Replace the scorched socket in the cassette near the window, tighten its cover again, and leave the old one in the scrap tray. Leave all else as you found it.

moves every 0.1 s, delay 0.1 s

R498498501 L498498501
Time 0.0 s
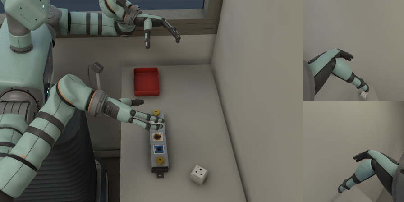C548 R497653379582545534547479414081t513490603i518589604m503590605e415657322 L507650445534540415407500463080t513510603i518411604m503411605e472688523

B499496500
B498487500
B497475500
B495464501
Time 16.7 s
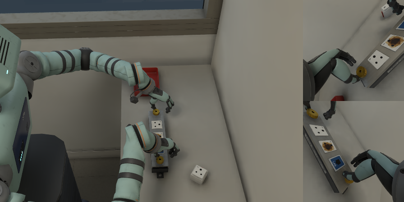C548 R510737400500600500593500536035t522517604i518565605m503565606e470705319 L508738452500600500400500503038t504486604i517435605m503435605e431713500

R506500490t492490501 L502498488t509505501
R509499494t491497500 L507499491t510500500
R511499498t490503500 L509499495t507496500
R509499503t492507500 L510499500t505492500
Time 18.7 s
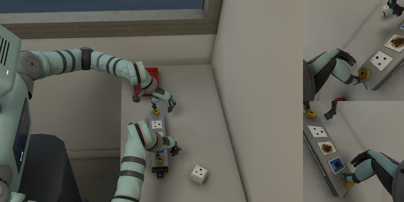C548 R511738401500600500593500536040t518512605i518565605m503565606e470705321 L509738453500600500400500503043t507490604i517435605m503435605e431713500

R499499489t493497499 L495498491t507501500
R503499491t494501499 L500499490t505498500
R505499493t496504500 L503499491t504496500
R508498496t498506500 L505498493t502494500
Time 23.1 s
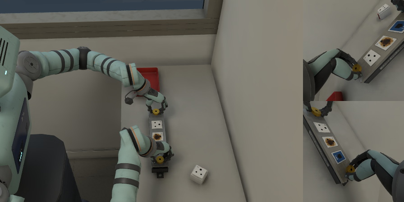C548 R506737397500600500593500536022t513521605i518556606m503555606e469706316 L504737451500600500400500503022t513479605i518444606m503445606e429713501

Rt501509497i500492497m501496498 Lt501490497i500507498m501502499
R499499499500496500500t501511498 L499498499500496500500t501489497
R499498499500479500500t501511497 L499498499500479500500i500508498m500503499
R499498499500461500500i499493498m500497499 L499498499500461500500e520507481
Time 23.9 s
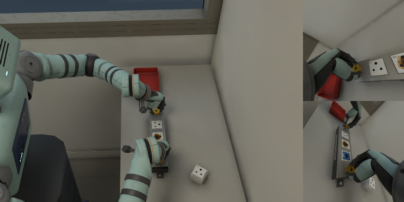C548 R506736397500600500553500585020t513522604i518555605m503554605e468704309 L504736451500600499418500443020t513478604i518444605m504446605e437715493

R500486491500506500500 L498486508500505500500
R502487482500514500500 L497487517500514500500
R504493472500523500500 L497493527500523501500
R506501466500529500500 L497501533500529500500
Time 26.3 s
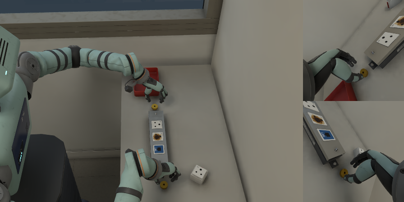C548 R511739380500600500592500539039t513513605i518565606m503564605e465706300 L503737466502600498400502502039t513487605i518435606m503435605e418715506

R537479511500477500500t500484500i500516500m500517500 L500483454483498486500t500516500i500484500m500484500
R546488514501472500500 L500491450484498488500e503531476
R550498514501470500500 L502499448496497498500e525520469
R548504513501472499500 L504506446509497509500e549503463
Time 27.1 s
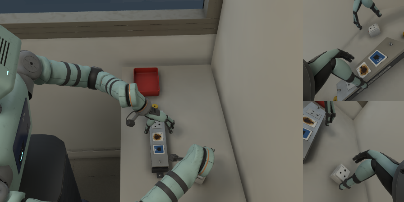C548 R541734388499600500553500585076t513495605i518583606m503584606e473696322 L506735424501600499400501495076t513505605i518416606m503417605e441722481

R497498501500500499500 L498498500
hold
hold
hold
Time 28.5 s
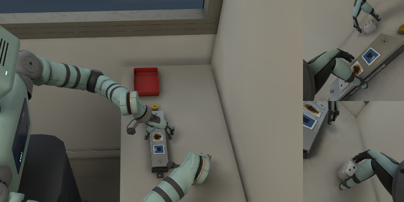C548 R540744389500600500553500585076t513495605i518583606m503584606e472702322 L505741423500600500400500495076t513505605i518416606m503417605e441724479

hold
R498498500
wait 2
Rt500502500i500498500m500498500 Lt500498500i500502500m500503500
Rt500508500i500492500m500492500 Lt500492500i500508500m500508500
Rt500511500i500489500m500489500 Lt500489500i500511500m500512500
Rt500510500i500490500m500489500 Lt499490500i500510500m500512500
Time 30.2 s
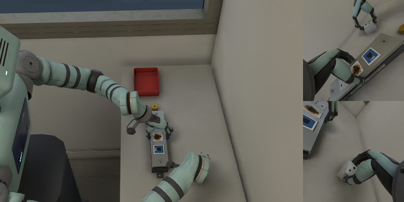C548 R539744389500600500553500585041t513510605i517563605m503566605e472702322 L505741423500600500400500495052t513494605i518429605m503428605e441724479

R499488500 L499487499
R498487499 L499486500
R498488499i498483496m501490498 L498483500
R499490500 L498481499
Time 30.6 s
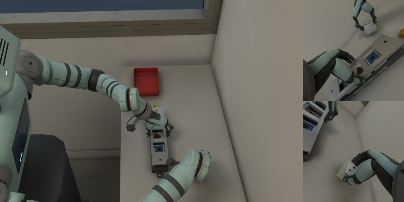C548 R539740389500600500553500585040t513511605i519563605m503564605e472700321 L505736423500600500400500495052t513494605i518429605m503429605e443722479

R499494500 L499487499
hold
hold
R488492491500513500500t502524495i499484497m501491498 L518495511
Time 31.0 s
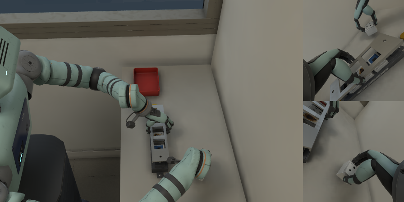C548 R540738389500600500553500585040t513511605i518563605m503564605e472699321 L505733423500600500400500495052t513494605i518429605m503429605e444720478

R477487483500525500500t502523495i499485497 L537493522
R474487479500530500500 L543495525t500473495
R474487479501531500500t501521496i499486497 L542500525
R474487480500531501500t501520496m501492498 L532513521
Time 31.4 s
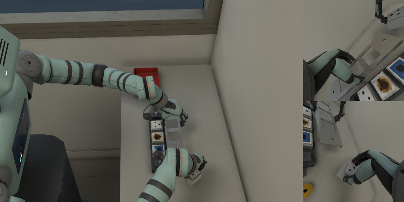C548 R531734382500600500580500560040t513511605i518563606m502564606e470698309 L521732432499600500400499495052t513494605i518429605m503429605e447716479

R474486480500530501500t501519496i499487497 L520526514
R474486480500531500500t501519497 L509533507
R476487481500529500500t501520496 L502532502
R484490487499520501500t502525494i499485496m501491497 L498524500
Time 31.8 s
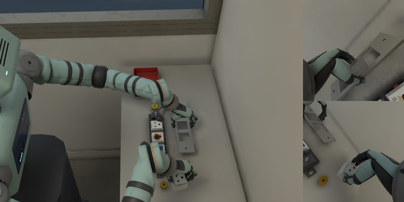C548 R520729374501600501598499519040t513511605i518563605m502564605e468695300 L529744437499600500400499495052t513494604i518429605m503429605e447717478

R492494494499510501500t502526494i499484496m501490497 L498513499
R496497498t502527494i499483496 L499505500
L499500500
hold
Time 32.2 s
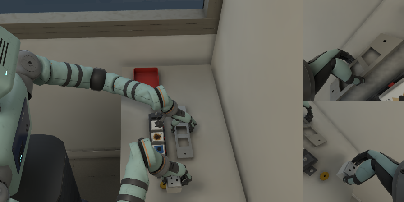C548 R517727371500600500600500505040t513511605i519562605m502564605e469693299 L529749437500600500400500495052t513494604i518429605m503429605e445720478

Rt502524495i498485496m501491498
Rt502521496i498487497m501492498 Lt501479498i499512499m501508499
Rt502520496 Lt500493500i500504500m500503500
Ri499488497m501493498 Lt500501500i500499500m500499500
Rt501521496i499487497 L499497500t500501500
Rt502523496i499486497m501492498 Lt500501500i500498500m500498500
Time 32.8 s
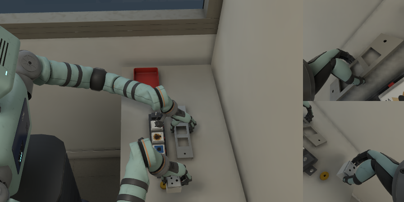C548 R517727371500600500600500505040t513511604i518563605m502564605e469693299 L529749437500600500400500495055t513496604i518428605m503428605e445720478

Rt502526494i499484496m501491497 L499496500t500502500i500498500m500498500
Rt502527494 L499492500t500505500i500494500m500494500
L498475499t500509500i500489500m500489500
L494460497498500500500t500507500i500491500m500491500
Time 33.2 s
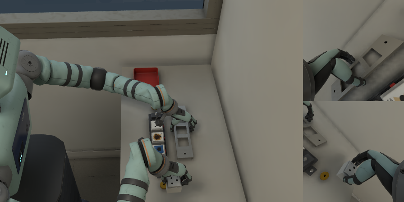C548 R517727371500600500600500505040t513511604i519562605m502564605e469693299 L529747437500600500400500495063t513500604i518424606m503424605e446720478

L480465490491500500500
L465479482484500499500
Rt502525495m502491498 L457489479480500499500
L457495479480500499500
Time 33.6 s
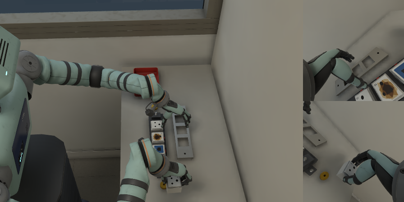C548 R517727371500600500600500505040t513511604i519562605m502564605e469693299 L519734431501599484400501495076t513505604i518416605m503416605e444719481

L466505483484501500500
Rt502523495i498485496 L477515488489501500500
L488520493494500500500
L495519497
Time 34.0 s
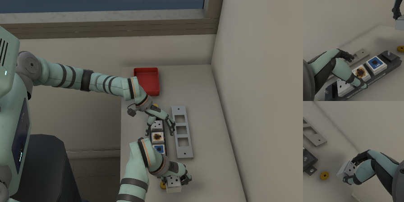C548 R517727371500600500600500505040t513511604i519562605m503564605e469693299 L506738424502593464400501495076t513505604i518416605m503416605e432728484

L498511499
hold
L499499500
hold
Rt502522496i498486497m501492498 Lt500497500i500503500m500503500
Rt502521496i498487497 Lt500491500i500508500m500508500
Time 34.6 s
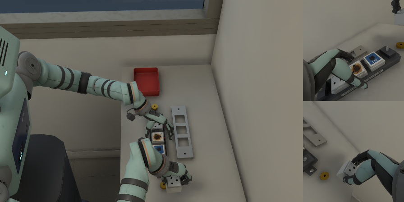C548 R517727371500600500600500505040t513511604i518562605m503564605e469693299 L506743424502593463400500495076t513505604i518416605m503416605e429731484

Rt502520497i498488498m501493499 Lt500488500i500511500m500512500
Rt502519497 Lt500489500i500511500m500512500
Lt500489500i500511500m500512500
Rt501518497i499488497m501493498 Lt500498500i500503500m500504500
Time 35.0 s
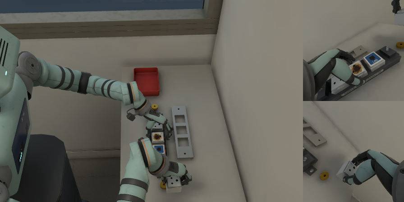C548 R517727371500600500600500505040t513511604i518563605m503564606e469693299 L506743424502593463400500495055t513495605i518427606m503427605e429731484

Ri499489497 Lt500495500i500502500
Lt500489499i500505499m500502499
Lt501482498i499510499m500506499
hold
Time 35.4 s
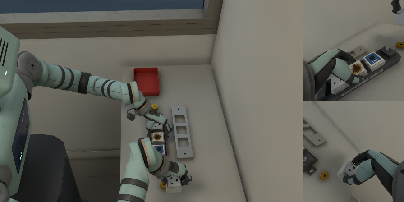C548 R517727371500600500600500505040t513511604i518563605m503564606e469693299 L506743424502593463400500495044t513489605i518433605m503432605e429731484

L499498500t501483497i499509499m501508499
Rt501517497 L500493500i500509499
L500488500
L499484500
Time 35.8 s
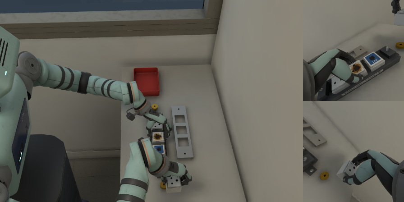C548 R517727371500600500600500505040t513511604i518563605m503564606e469693299 L505742424502593463400500495041t513487605i518435605m503433605e429731484

L499480500
L499473502
L498468509500498500500
L494476526500492500500
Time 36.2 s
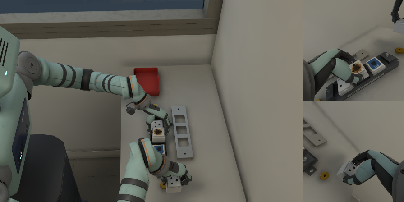C548 R517727371500600500600500505040t513510604i518563605m503564605e469693299 L506733424502593463400500495040t513487605i519434606m503434605e433727485

L491489543499487500500
L490496551499485500500
R498498504 L490499552500485500500e474498521
R493499521 L491500551501484500500e473499518
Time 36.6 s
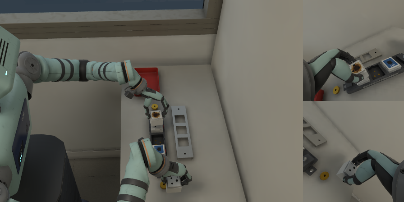C548 R517727371500600500600500505040t513510604i518563605m503564605e469693299 L503727441508592463402500478040t513487605i519434606m503434605e427723495

R487500540 L491501551501484500500e473497517
R485499550 L491501552500484500500e473496516
R484499552 L490501552500485500500e475496514
R484499550 L490500552501485501500e477496512
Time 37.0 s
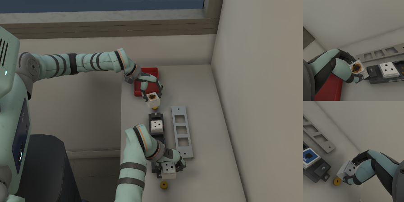C548 R513727386500600500600500505040t513510604i518563605m503564605e473693312 L500728464517592466410500456040t513487605i519434606m503434605e414722503

R485499549 L490499551501484501500
R487499550 L491499550501484500500
R490499549 L491501547501485500500
R494503543 L493510537500488500500
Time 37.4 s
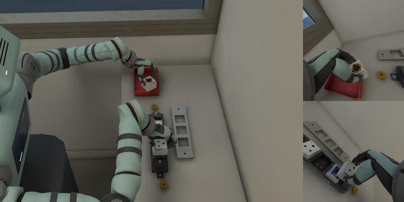C548 R507728409500600500600501505040t513510604i518563605m503564605e474692334 L496729487524593471423500436040t513487605i519434606m503434605e404719508

R496508535 L495517524500492500500
R498513519 L497511511501496500500
R499515504501500499500
R500510498 L499498498
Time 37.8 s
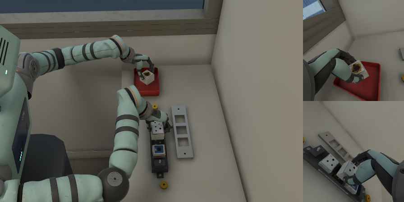C548 R505732425499600499600501505040t513510604i518563605m503564605e472693349 L495734500527593474432499427040t513487604i519434606m503434605e398721509

R500503498
R499500499 Lt501484497i499510498
hold
hold
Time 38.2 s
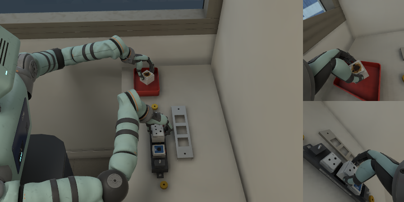C548 R506735424500600500600500505040t513510604i518563605m503564605e471695349 L495734499527593474432500427040t513487604i519434606m503434605e398721509

R499498498
hold
hold
R499498498 L499498498
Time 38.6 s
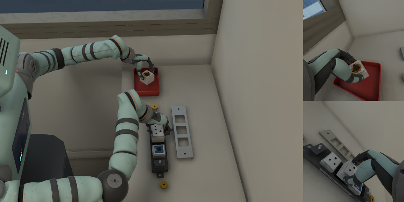C548 R506735425500600500600500505040t513510604i518563605m503564605e471695349 L495734499527593474432500427040t513487604i519435605m503434605e398721509

L499497498
hold
hold
hold
R499499499499501500500 L499499499
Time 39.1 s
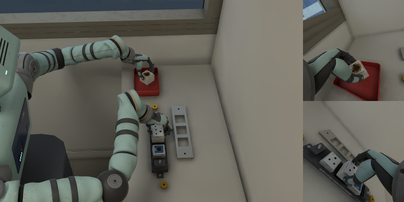C548 R506735424500600500600500505040t513510604i518563605m503564605e471695348 L495734499527593474432500427040t513487604i519435605m503434605e398721509

R499500499498502500500 L499502499
R499501500498502500500 L499503499
R499502500 L499503499
R499503499 L499503499
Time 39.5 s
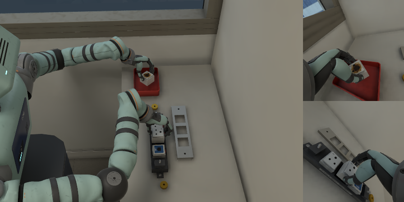C548 R506736425500600498600500503040t513510604i518563605m503564605e471695350 L495736499527593474432500427040t513487604i519435605m503434605e398721508

R499504498 L499503498
R499504498 L499503498
R499503499 L499503499
R499503499 L499503500
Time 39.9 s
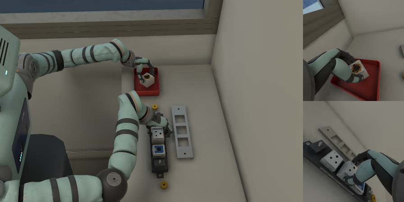C548 R506739424500600498600500503040t513510604i518563605m503564605e470696350 L495738499527593474432500427040t513487604i519435605m503434605e397723508

R499503499 L499503499
R499503499 L499503499
R498503499 L499503499
R498504499t500517498 L499503499
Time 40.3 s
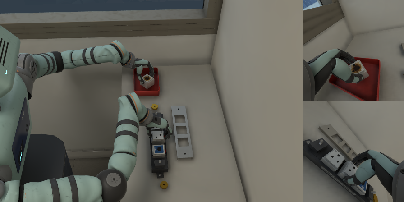C548 R506741424500600498600500502040t513510604i518563605m503564605e470697350 L495740499527593474432500427040t513487604i519435605m503434605e397724507

R499504499 L499503499
R499502499 L499503499
L499503499
hold
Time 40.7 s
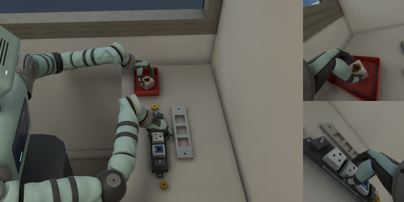C548 R506743424500600498600500503040t512510604i518562605m503564605e470698350 L495742499527593474432500427040t513487604i519435605m503434605e396725506

L498499499
hold
L499499499
hold
Rt501509499i499495499m501496499 Lt501492499i499505499m500503499
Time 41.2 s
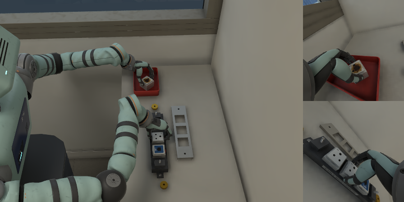C548 R506743424500600498600500503041t512510604i518563605m503564605e470698350 L494743499527593475432500427041t513487604i519435605m503434605e396725506

Rt500499500i500499500m500499500 L499498498t500499500i500499500m500500501
R499497499i500501500m500501500 Lt500501500m500499500
Rt500499500i500502500m500502500 L500497499t500501500i500498500m500498500
R499497499t500499500i500502500m500502500 L500496499t500502500i500498500m500498500
R499496498t500498500i500503500m500503500 L499496499t500502500i500497500m500497500
R499489498t500492500i500511500m501510500 L499487499t500508500i500492500m500492500
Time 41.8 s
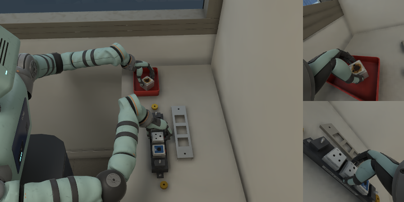C548 R506743425500600498600500503045t513508604i518564605m503566606e470698350 L495743499527593474432500427044t513489604i519433605m503432605e396725506

R499479498t500490500i499514500m501513499 L499473498t500513500i499487500m500488500
R499475491502499498500t500493500m501510499 L504468489503503497500t500513500i499487500m500488500e513493503
R501478476505498495500t500497500 L512472474508507493500
R502485463509496492500m500501500 L518481462513510490500
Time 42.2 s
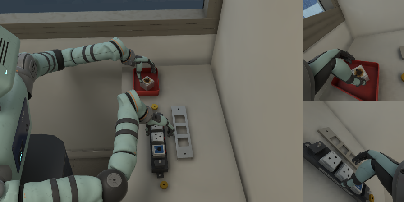C548 R506735423501600499600499503066t512499605i518578605m503578605e471695348 L496734497529593475431502428068t513501605i518420605m503420606e399722508

R502492455511495490500t500501500e505508438 L522488454515512489500
R502496451511494489500e498509434 L523493452515512488500
R502497451511494488500e491509433 L523495452515513487500
R502497452511495488500e485508434 L523497453513514493500
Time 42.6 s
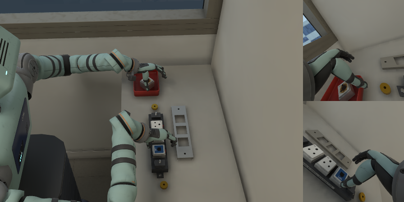C548 R507731406515598514598483509067t512499605i517579605m504579605e473698322 L505729479540591489422528443075t513505605i518416605m503417606e408726503

R502497452512495489500e479506435 L525501454509515504500
R503498451512494489500e473502436 L527505455507515513500
R503498451511494488500e467499439 L527508454506516518500
R501498462508495491500 L527509454505516520500
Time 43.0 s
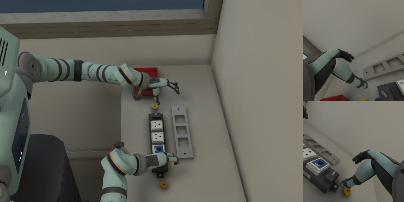C548 R509730385531589533592464513067t512500605i517579605m504579605e464700293 L516730459536593495412533467075t513505605i518416605m503417606e424725495

R499498482504498496500 L526509455505516521500
L522514462504514519500
L515521474503510513500
L507520486501505507500
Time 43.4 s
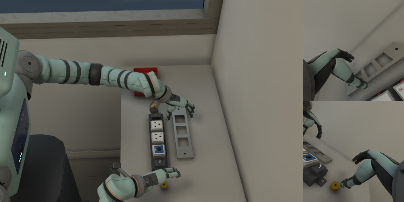C548 R510730375536584541588455513067t512500605i517579605m504579605e456700282 L527735440507600499401506490075t513505605i518416605m503417606e445718481

L501511496500502503500
L499504500
hold
hold
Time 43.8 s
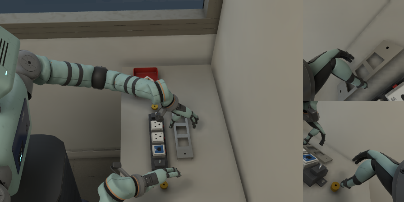C548 R510730375536584541589455513067t512500605i517579605m504579605e456700282 L529742436500600500400500496075t513505605i518416605m503417606e447718477

hold
hold
hold
R499499502 L498498502
hold
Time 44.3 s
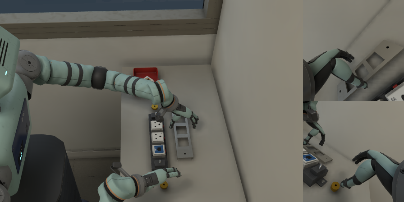C548 R510730376536584541589455513067t512500605i517579605m504579605e456700282 L529742436500600500400500496075t513505605i518416605m503417606e447718477

hold
hold
Rt500505500i500494500m500495500 L498508501
Rt500510500i500488500m500489500 L498516501
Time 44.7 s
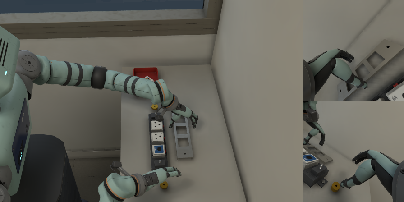C548 R510730376536584541589455513067t512500605i517579605m504579605e456700282 L529742437500600500400500495075t513505605i518416605m503417606e447718478

Rt500512500i500487500m500488500 L498516501
Rt500502500i500499500m500499500 L498512500
Rt500507500i500496500m500498500 L498506500
Rt500502500m500497500 L499501500
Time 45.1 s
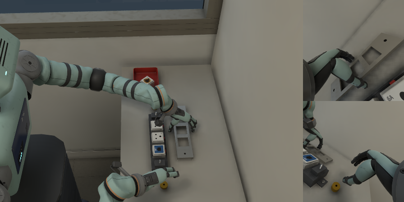C548 R510730376536584541589455513048t513509605i517569605m504570605e456700282 L528749437500600500400500495075t513505605i518416605m503417606e445721478

Rt500504500
Rt500503500i500497500m500498500
Rt500501500i500499500m500498500 Lt500497500i500503500m501502500
Rt500504500i500497500 Lt500492500i500509500m501508500
Rt500500499i500501500m500499500 Lt500488500i500512500m500511500
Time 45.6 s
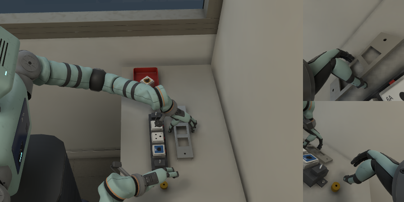C548 R510730376536584541589455513040t513513605i517565605m504566605e456700282 L528750437500600500400500495074t513504605i518417605m503417606e445721478

Rt500499500 Lt500489500i500511500m500511500
Lt500497500i500502500m500501500
Rt500499500 Lt500491500i500505500m500501499
Lt501482499i499511500m500503499
Lt501477498i499515499m500506499
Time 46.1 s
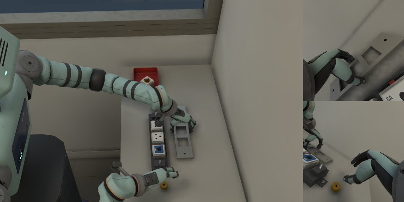C548 R510730376536584541589455513040t512513605i517565605m504565605e456700282 L528750437500600500400500495056t513495605i518427605m504426606e445721478

L499496500m500506499
L499486500t501477496i500517498m500509499
L498473500
L496462498
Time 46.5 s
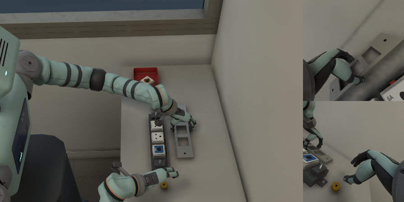C548 R510730376536584541589456513040t512513604i517565605m504565605e456700282 L528748437500600500400500495053t513492605i518427605m503427605e445720478

L491459495
L478471486
L465487479
L459496475
